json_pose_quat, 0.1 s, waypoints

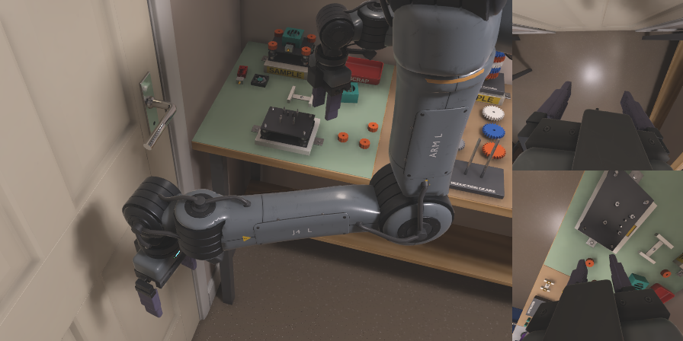R 276 -158 92, 0 0 -100, 83 -56 0, 43. L 330 380 70, 0 0 -100, 0 -100 0, 94. Base. Camera -23 729 852, 33 -61 -72, -88 -47 0
{"right": {"position": [0.276, -0.158, 0.092], "rotation": [0.001, 0.884, 0.467, 0.000], "gripper": 0.043}, "left": {"position": [0.330, 0.380, 0.070], "rotation": [0.001, 1.000, 0.000, -0.001], "gripper": 0.094}, "base": [0.000, 0.000, 0.000]}

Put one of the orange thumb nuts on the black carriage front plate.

{"right": {"position": [0.257, -0.160, 0.082], "rotation": [0.002, 0.883, 0.469, -0.002], "gripper": 0.038}, "left": {"position": [0.331, 0.381, 0.070], "rotation": [0.000, 1.000, 0.000, 0.000]}}
